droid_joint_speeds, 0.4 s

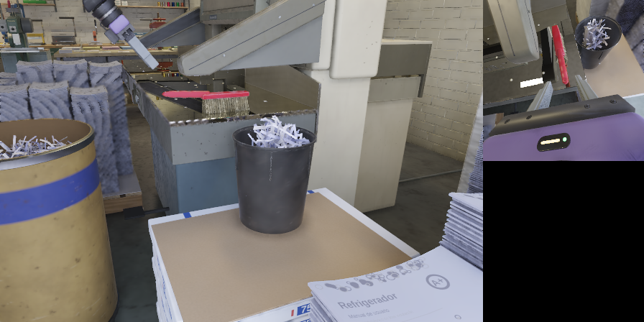R joints -3 92 -114 133 -121 106 156, 632 246 1061, 59 -18 -79, -29 -96 0, 55. Torso joints 569. Camera 162 -736 1158, 60 72 -36, 77 -64 0

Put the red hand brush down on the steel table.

done
